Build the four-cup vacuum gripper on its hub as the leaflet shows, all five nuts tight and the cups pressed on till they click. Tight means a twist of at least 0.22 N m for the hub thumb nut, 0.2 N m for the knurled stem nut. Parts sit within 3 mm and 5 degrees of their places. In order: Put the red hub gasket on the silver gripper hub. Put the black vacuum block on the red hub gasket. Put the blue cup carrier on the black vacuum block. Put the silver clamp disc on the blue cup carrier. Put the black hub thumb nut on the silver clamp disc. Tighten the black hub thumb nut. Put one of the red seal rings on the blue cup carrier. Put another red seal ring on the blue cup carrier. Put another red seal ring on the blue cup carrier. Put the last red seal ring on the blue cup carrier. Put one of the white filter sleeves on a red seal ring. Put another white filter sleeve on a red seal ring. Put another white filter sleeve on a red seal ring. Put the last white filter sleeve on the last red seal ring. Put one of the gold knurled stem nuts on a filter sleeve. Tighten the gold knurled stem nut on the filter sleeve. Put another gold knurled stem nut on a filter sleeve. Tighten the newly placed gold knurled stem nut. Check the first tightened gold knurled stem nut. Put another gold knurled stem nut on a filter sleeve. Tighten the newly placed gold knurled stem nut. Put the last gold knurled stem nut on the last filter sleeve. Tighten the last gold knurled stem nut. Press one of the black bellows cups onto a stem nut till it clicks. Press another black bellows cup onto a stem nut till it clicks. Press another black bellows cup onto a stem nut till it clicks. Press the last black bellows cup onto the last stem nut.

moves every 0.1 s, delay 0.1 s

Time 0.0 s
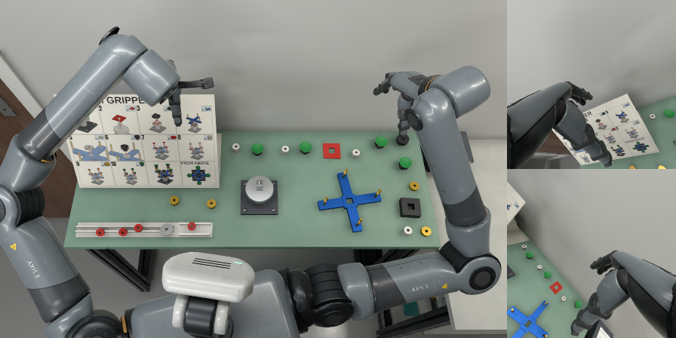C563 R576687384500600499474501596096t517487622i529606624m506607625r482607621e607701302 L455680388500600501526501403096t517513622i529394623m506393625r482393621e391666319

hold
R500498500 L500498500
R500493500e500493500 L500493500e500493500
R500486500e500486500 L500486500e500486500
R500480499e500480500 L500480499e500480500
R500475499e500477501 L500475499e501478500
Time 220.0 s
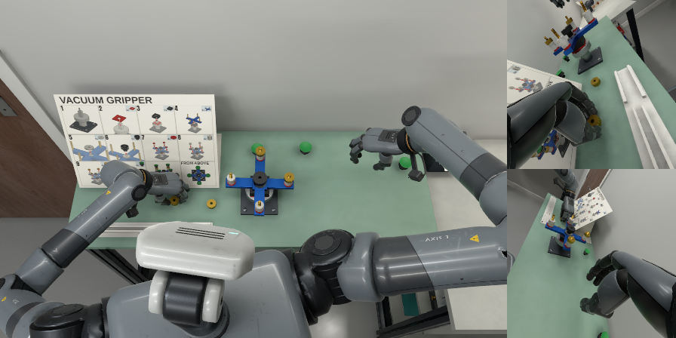C563 R571729374500600500413499549036t517521623i526573625m506573625r487540567e596633291 L441776368500600499406500465020t517472623i525436625m506437625r487459564e375716284

L502473500500495500500i500506498r500500497
L510457501500486501500m500506497
L519446502500477501500t500489498m500506498r500500497
L531442502500469500500t501487497m500506498
L541445503500463500500t501486497i500506499m500507498r500499497
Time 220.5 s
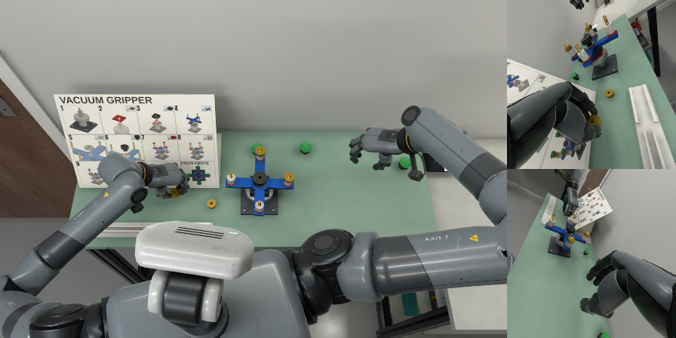C563 R571729374500600500413500549036t517521623i526573625m506573625r487540567e596633291 L446756369500600500418500442019t517472624i525437624m506438624r487459560e374715284

R500500500 L549450504500460500500
L553455506500460500500r500499498
L554463506500465500500
L551471505500472501500
L542484503500481501500
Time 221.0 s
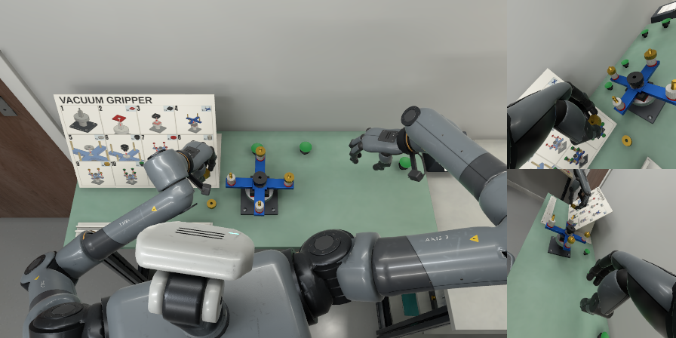C563 R571729374500600500413500549036t517521623i526573625m506573625r487540567e596633291 L473732371501600500473500404019t517472624i525436625m506437625r487458557e399722305

L530495501500489500500
L515506500500495500500
L505512500
L500510500
L499504500
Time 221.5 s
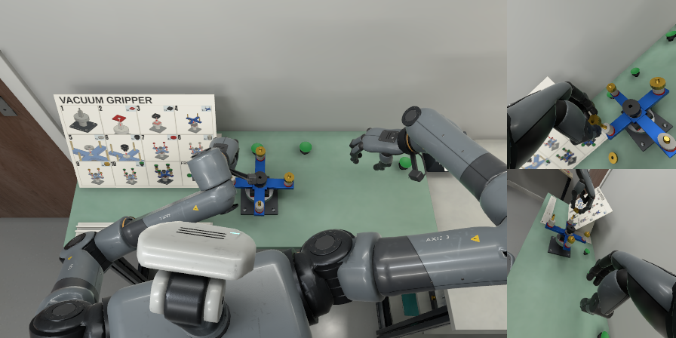C563 R571729373500600500413500550036t517521623i526573625m506573625r487540567e596633291 L484732372500600500488500401019t517472624i525436625m506437625r487458557e407723309

hold
hold
L500500499
hold
hold
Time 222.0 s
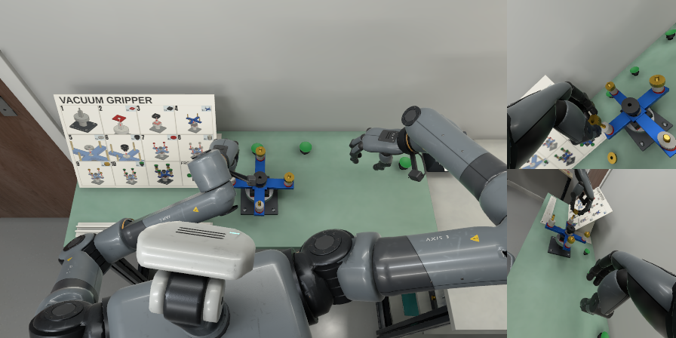C563 R571729374500600500413499549036t517521623i526573625m506573625r487540567e596633291 L484733372500600500488500401019t517472624i525436625m506437625r487458557e407723309

hold
L501504499500500501500
L501508499500500502500
L501509499
L500508500
L499505500
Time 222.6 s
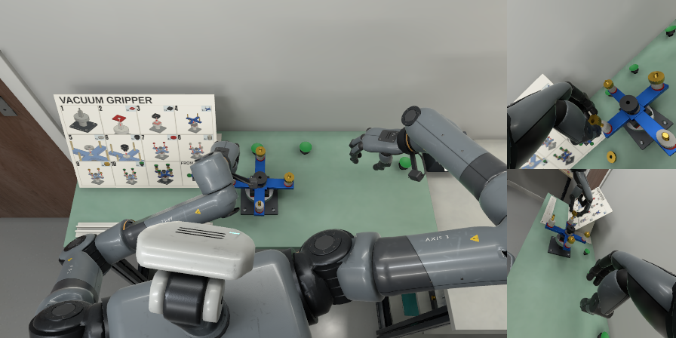C563 R571729374500600500413499549036t517521623i526573625m506573625r487540567e596633291 L485736371499600500488500401019t517472624i525436625m506437625r487458557e407723308

hold
hold
L500505499
L500510499
L500510500
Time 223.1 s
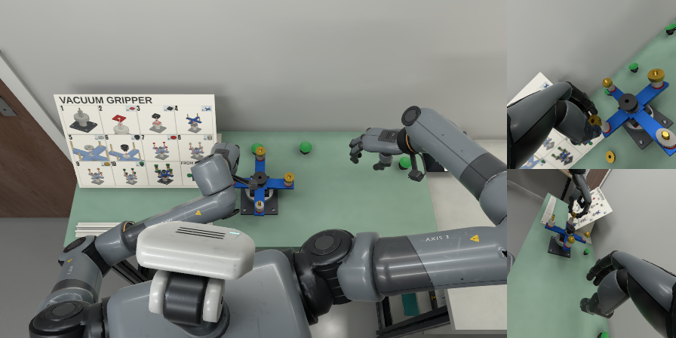C563 R571729374500600500413499549036t517521623i526573625m506573625r487540567e596633291 L485738371498600500488500401018t517472624i525436625m506437625r487458557e406724307

L500507500t500491497i500505498m500506497r500499500
Lt500497499i500502499m500502499
Lt500501500i500499500m500499500r500501500
Lt500501500m500498500r500501500
L499501499t500501500i500498500m500498500
L500502499t500502500i500498500m500498500
